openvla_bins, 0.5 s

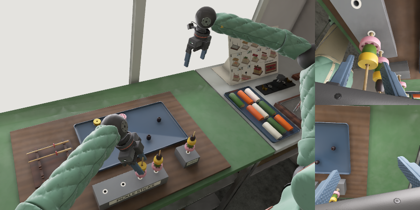R 176 -213 1167, -12 73 67, 72 -40 56, 110. L -59 223 917, 39 72 58, 14 -66 74, 51. Base. Camera 1809, 12 -73 -67

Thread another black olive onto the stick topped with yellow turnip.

128 128 128 128 128 128 255 110 117 124 128 128 128 118 128 128 128
